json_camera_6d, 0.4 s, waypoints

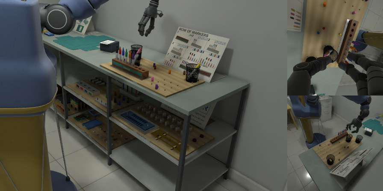R 9 -416 1829, -30 91 28, -55 7 -83, 32, tips 0 -22 177, 15 45 178, -15 20 178. Base. Camera 1462, 4 -90 -43
{"arm": {"position": [0.009, -0.416, 1.829], "rotation": [0.777, 0.405, -0.481, -0.551, 0.070, -0.832], "gripper": 0.032, "thumb": [0.000, -0.022, 0.177], "index": [0.015, 0.045, 0.178], "middle": [-0.015, 0.020, 0.178]}, "base": [0.000, 0.000, 0.000]}

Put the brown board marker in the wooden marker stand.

{"arm": {"position": [0.015, -0.371, 1.892], "rotation": [0.799, 0.489, -0.349, -0.397, -0.006, -0.918], "gripper": 0.032, "thumb": [0.000, -0.022, 0.177], "index": [0.015, 0.045, 0.178], "middle": [-0.015, 0.020, 0.178]}, "base": [0.000, 0.000, 0.000]}
